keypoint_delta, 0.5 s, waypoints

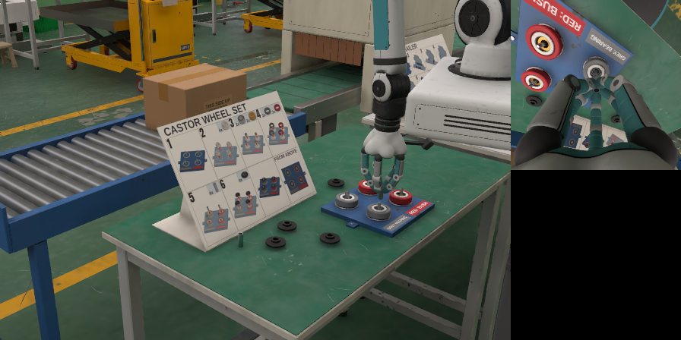R 314 625 1376, 0 100 -1, -90 0 -44, 7, tips 0 -11 146, 12 -4 147, 8 9 146, -6 9 147, -10 -3 147. Base. Camera 722, 0 39 92, 100 -1 0

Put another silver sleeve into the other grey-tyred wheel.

R500510501494500498507501504t501507496i486504491m492491494r508491492l512502493 B500500500
